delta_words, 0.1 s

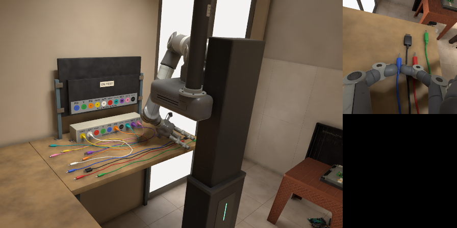R 80 665 1449, 56 70 44, 71 -14 -69, 4, tips 0 -17 157, 30 126 155, 0 10 160, -30 126 156. Base. Camera 675, 3 33 94, 100 -8 0

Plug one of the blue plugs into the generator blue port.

R near 2 tipaway 0 close 4t500521486i500500500m500468473r500500500 B500500500
